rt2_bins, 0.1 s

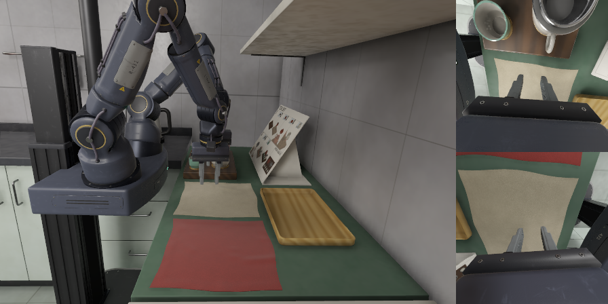R 343 -95 70, -3 8 -100, -99 -13 2, 36. L 357 38 86, -1 -1 -100, 100 4 -1, 36. Base. Camera 374 -870 386, 3 96 -27, 100 -2 4

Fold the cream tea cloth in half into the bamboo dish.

0 132 110 126 123 125 120 171 129 126 120 128 128 128 172 128 128 128
